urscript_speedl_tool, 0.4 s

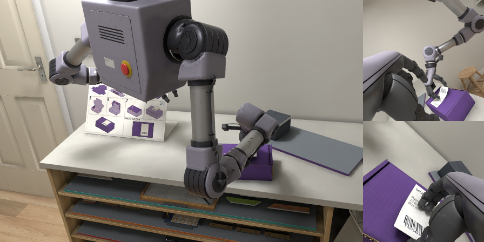R 177 736 1116, -1 100 -3, 19 3 98, 55, tips 15 5 123, 23 75 125, 5 75 125, -11 40 66, -27 38 59. L -88 570 1296, 42 82 -39, -60 58 55, 38, tips 15 -10 124, 24 -82 126, 5 -44 74, -11 -40 66, -27 -38 60. Base. Camera 829, -4 47 88, 100 9 0

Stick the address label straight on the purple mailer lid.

speedl(in_tool([0.001, 0.001, 0.007, 0.19, -0.02, 0.01]), a=5) # right
rq_move(132) # right
set_thumb([0.000, 0.016, 0.003]) # right
set_index([0.000, -0.008, 0.000]) # right
set_middle([0.000, -0.006, 0.001]) # right
set_ring([0.000, 0.000, 0.000]) # right
set_little([0.000, 0.000, 0.000]) # right
speedl(in_tool([0.000, 0.000, 0.000, 0.00, 0.00, 0.00]), a=5) # left
rq_move(154) # left
set_thumb([0.000, 0.000, 0.000]) # left
set_index([0.000, 0.000, 0.000]) # left
set_middle([0.000, 0.000, 0.000]) # left
set_ring([0.000, 0.000, 0.000]) # left
set_little([0.000, 0.000, 0.000]) # left
set_base([0.000, 0.000, 0.000])
